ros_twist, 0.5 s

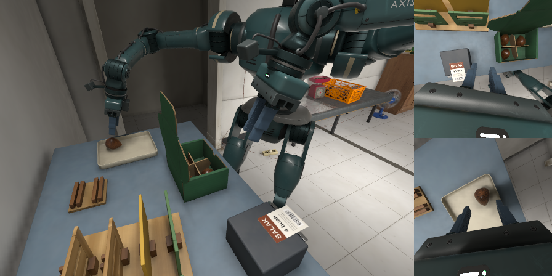R 448 -445 93, 18 -20 -96, -72 -70 1, 58. L 469 81 248, 22 -26 -94, -79 -61 -1, 28. Base. Camera 813 190 444, -72 -45 -52, -53 84 0

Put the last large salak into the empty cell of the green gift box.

right_twist: {linear: {x: 0.012, y: -0.014, z: -0.051}, angular: {x: 0.00, y: 0.00, z: 0.07}}
right_gripper: {position: 0.053}
left_twist: {linear: {x: 0.000, y: 0.000, z: 0.000}, angular: {x: 0.00, y: 0.00, z: 0.00}}
left_gripper: {position: 0.028}
cmd_vel: {linear: {x: 0.000, y: 0.000}, angular: {z: 0.000}}
